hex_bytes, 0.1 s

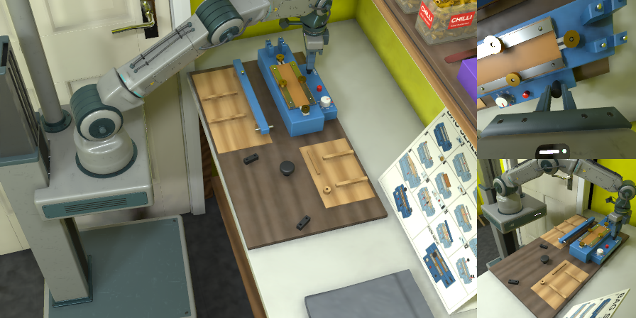R 212 1285 1484, 0 100 0, -4 0 100, 20. Camera 1383, 0 76 65, 100 0 0

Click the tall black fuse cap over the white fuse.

7FF80182A800800800FEE
